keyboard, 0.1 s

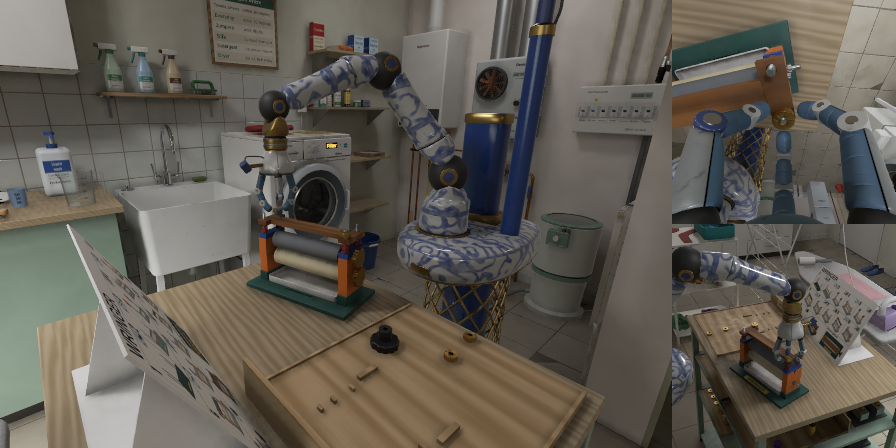R -151 246 911, -1 100 0, -26 0 97, 34, tips 0 -25 146, 21 12 146, -21 12 147. Base. Camera 444, 0 30 95, 100 -1 0

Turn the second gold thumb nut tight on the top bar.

> a1 q12
